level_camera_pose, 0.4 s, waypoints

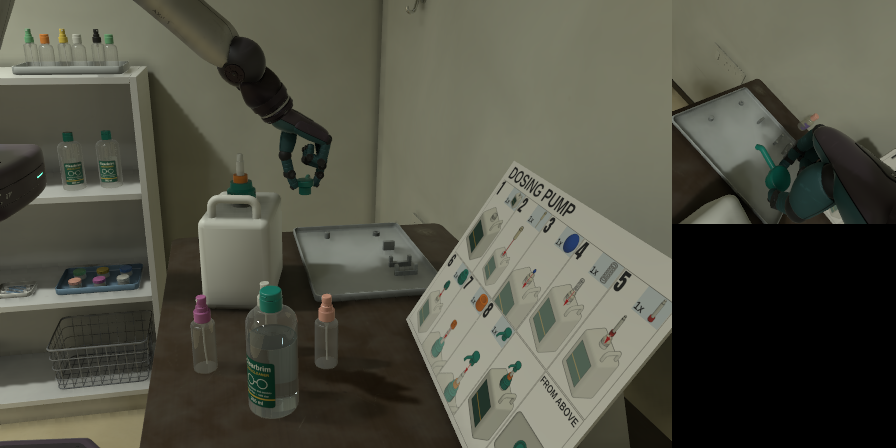R -50 288 1020, 0 100 0, 91 0 41, 15, tips 15 25 124, 15 65 126, 7 45 63, -10 42 56, -22 41 51. Base. Camera 475, 0 34 94, 100 -1 0
R488572505500600500591500541015t500500500i500500500m500500500r500500500l500500500 B500500500

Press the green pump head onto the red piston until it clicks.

R480562501500600500559500581000t502524493i504477492l501500500
